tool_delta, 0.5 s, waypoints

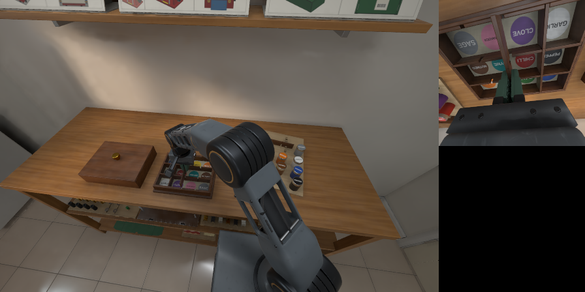R -148 603 415, 0 100 0, -99 0 13, 4. Base. Camera 1569, 0 75 66, 100 0 0

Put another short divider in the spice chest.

R500502510500500500496 B500500500
